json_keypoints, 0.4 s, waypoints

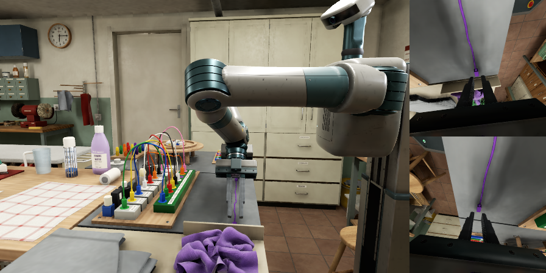R 431 -202 45, 1 -63 -78, 100 2 0, 22. L 423 227 43, -2 63 -78, -100 -2 0, 22. Base. Camera 405 964 387, 14 -98 -16, -99 -15 0
{"right": {"points": [429.6, -126.2, 138.0, 409.8, -202.1, 44.8, 451.6, -201.4, 44.7]}, "left": {"points": [425.0, 151.0, 135.6, 401.9, 226.2, 42.6, 443.7, 227.2, 42.4]}, "base": [0.0, 0.0, 0.000]}

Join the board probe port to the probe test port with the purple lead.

{"right": {"points": [430.9, -124.4, 110.3, 411.1, -200.4, 17.2, 452.9, -199.6, 17.1]}, "left": {"points": [426.6, 151.9, 109.2, 403.5, 227.1, 16.1, 445.3, 228.1, 16.0]}}
